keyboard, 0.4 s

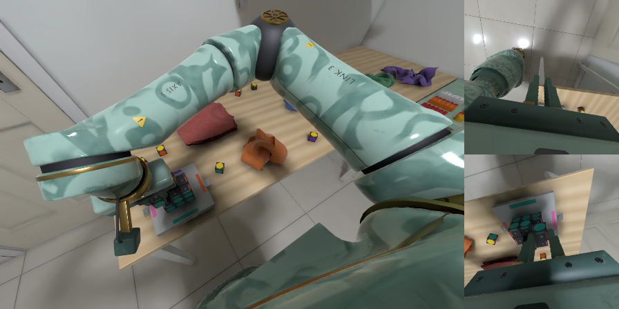R -173 334 139, -12 97 21, -87 0 -50, 26. L -387 269 -26, 0 100 -1, -43 1 90, 12. Base. Head -30 52. Camera 451, 0 79 61, 100 0 0

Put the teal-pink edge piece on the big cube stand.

R> d3 f19 w8 x26
